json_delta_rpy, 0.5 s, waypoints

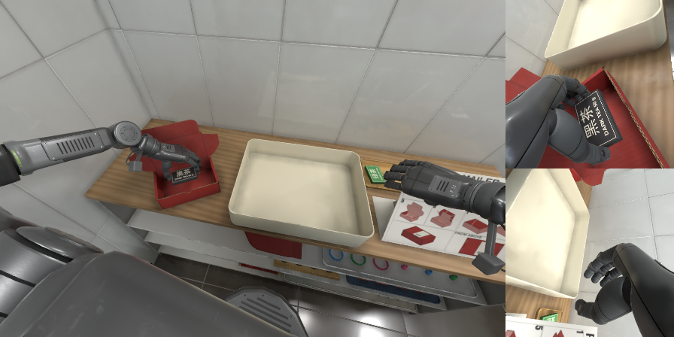R 459 -208 1037, 61 1 -79, 11 99 9, 35, tips 15 22 125, 21 72 125, 4 72 125, -12 72 122, -28 74 109. L 369 417 902, 0 0 -100, -68 74 0, 80, tips 15 0 124, 21 -95 125, 4 -96 125, -12 -96 121, -27 -92 108. Base. Head 22 50. Camera 64 30 1448, 59 24 -77, 38 -93 0

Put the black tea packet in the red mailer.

{"right": {"position": {"x": 0.1, "y": 0.2, "z": 0.0}, "grip": 0.35, "thumb": {"thumb_x": 0.1, "thumb_y": 0.0, "thumb_z": 0.0}, "index": {"index_x": 0.0, "index_y": -0.8, "index_z": 0.5}, "ring": {"ring_x": 0.0, "ring_y": 0.6, "ring_z": 0.0}, "little": {"little_x": 0.1, "little_y": -0.1, "little_z": 0.0}}, "left": {"position": {"x": 6.7, "y": 7.9, "z": -66.5}, "grip": 0.69, "thumb": {"thumb_x": 0.1, "thumb_y": -14.7, "thumb_z": 0.3}, "index": {"index_x": 0.1, "index_y": 7.2, "index_z": 1.5}, "middle": {"middle_x": 0.1, "middle_y": 3.8, "middle_z": 0.1}, "ring": {"ring_x": -0.2, "ring_y": 2.2, "ring_z": 0.4}, "little": {"little_x": 0.1, "little_y": 0.0, "little_z": 0.0}}, "base": {"forward": 0.1, "left": -0.2, "turn_left": 0.0}, "head": {"pan": 0.1, "tilt": 0.0}}
